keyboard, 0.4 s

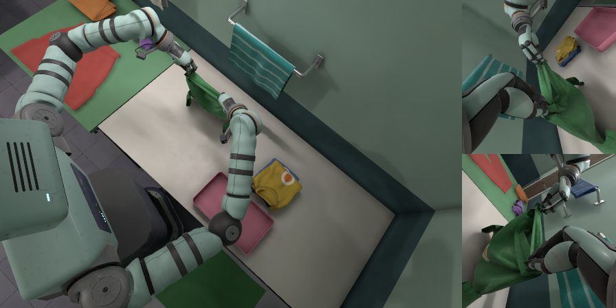R 58 772 428, 10 92 39, -54 -27 79, 0, tips 12 34 105, 18 41 105, 3 39 106. L -74 755 544, 25 97 7, -86 19 47, 0, tips 11 -34 105, 18 -39 105, 4 -41 106. Base. Camera 1037, 9 95 31, 100 -10 0

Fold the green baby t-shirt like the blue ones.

R> a39 f33 s44 k6 q3 j2 L> a39 f36 s45 k2 e3 j4
